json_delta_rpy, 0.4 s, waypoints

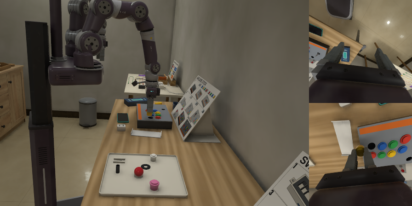R 379 -181 975, 0 -2 -100, 33 94 -2, 23. L 235 372 1169, 0 0 -100, 0 100 0, 94. Base. Camera -138 -1321 1380, 41 87 -28, 91 -41 7

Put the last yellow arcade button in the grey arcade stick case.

{"right": {"position": {"x": 24.1, "y": 35.1, "z": -14.2}, "rotation": {"roll": 0.7, "pitch": -0.3, "yaw": 0.0}, "grip": 0.00}, "left": {"position": {"x": 0.2, "y": 0.4, "z": -0.2}, "rotation": {"roll": -0.1, "pitch": 0.0, "yaw": 0.0}}, "base": {"forward": -0.1, "left": 0.1, "turn_left": 0.0}}
